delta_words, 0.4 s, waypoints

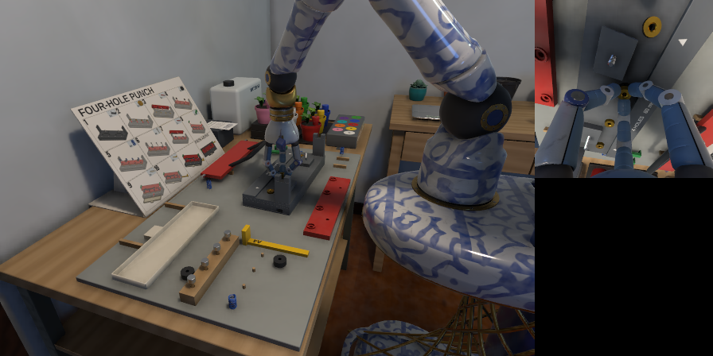R 31 391 806, 1 100 -1, -83 1 56, 12, tips 0 -13 146, 13 8 146, -12 7 146. Base. Camera 453, -1 45 89, 100 3 0

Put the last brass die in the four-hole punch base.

R left 1 down 6 away 1 close 12t500509496i486494492m514494492 B500500500
